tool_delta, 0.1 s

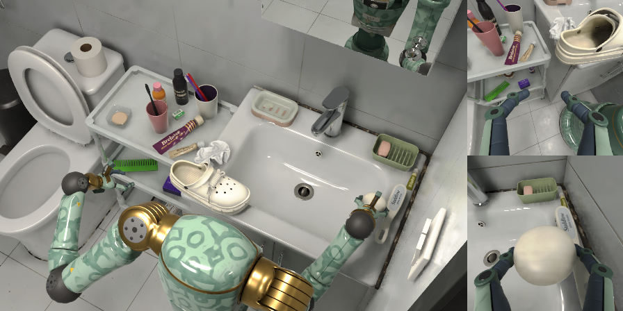R 357 1258 674, 42 62 67, 85 0 -53, 59, tips 0 -36 97, 0 34 97. L -321 1267 764, 59 64 49, 64 -1 -77, 35, tips 0 23 97, 0 -23 97. Camera 2164, -1 83 55, 100 2 0

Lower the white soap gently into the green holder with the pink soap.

R543497529490500508485t500516499i500477497 L500500500500500500501t500500500i500499500
